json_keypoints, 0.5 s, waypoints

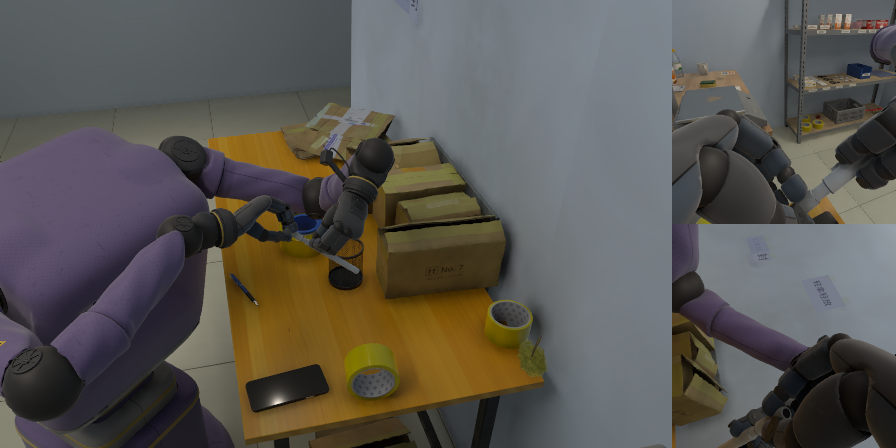R 465 166 306, 58 52 -62, -14 82 56, 0, tips 17 29 105, 26 45 106, 7 45 106. L 514 187 271, -44 -48 -76, -67 73 -7, 2, tips 16 -16 107, 26 -34 98, 7 -34 98. Camera 1017 -539 940, -44 69 -57, 85 53 -1
{"right": {"points": [395.0, 103.2, 381.3, 466.3, 157.4, 300.9, 463.6, 173.9, 312.1], "thumb": [16.9, 29.3, 105.4], "index": [26.3, 45.0, 106.0], "middle": [7.2, 45.0, 106.0]}, "left": {"points": [567.1, 245.1, 362.0, 506.5, 195.5, 270.4, 521.6, 179.2, 272.0], "thumb": [15.8, -16.1, 107.5], "index": [26.3, -34.0, 98.4], "middle": [7.2, -34.0, 98.4]}}

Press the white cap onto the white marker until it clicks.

{"right": {"points": [404.8, 111.3, 369.6, 476.1, 165.7, 289.3, 473.4, 182.1, 300.4], "thumb": [18.8, 43.8, 100.0], "index": [26.3, 34.9, 100.7], "middle": [7.2, 39.4, 103.7]}, "left": {"points": [567.1, 245.1, 362.0, 507.3, 194.7, 270.4, 520.8, 180.0, 271.9], "thumb": [16.1, -40.2, 102.2], "index": [26.3, -27.5, 93.8], "middle": [7.2, -26.0, 92.8]}}
